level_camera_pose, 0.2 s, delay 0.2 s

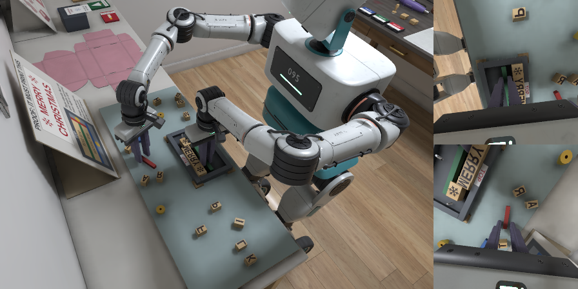R -189 790 624, 0 100 0, -59 0 -81, 24. L 18 787 614, 0 100 0, -86 0 -51, 11. Base. Camera 1626, 5 75 65, 100 -7 0
R453698406500600500441500419024 L504697404500600500414500449011 B500500500

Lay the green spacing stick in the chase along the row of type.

R453700406500600500441500419024 L505698403500600500414500449008
